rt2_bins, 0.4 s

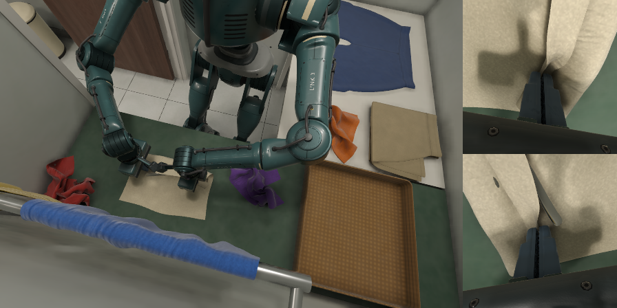R 485 -104 798, 0 0 -100, 99 16 0, 2. L 451 77 799, -1 1 -100, -99 -15 1, 1. Base. Camera 577 235 1530, -34 -11 -93, -41 91 5

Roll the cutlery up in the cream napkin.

0 128 128 128 128 128 128 255 128 128 128 128 128 128 255 128 128 128
